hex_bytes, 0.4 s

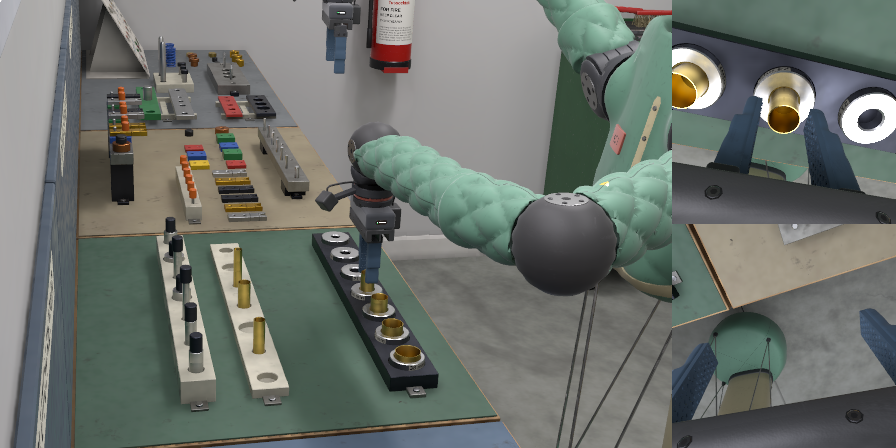R 18 432 2036, 0 100 0, -14 0 99, 110. L 84 671 1533, 0 100 0, -22 0 97, 34. Base. Camera 737, 2 36 93, 100 -5 0

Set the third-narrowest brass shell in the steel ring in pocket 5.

7FB8007FD8008008000009CF8015F9800800800B19800800800
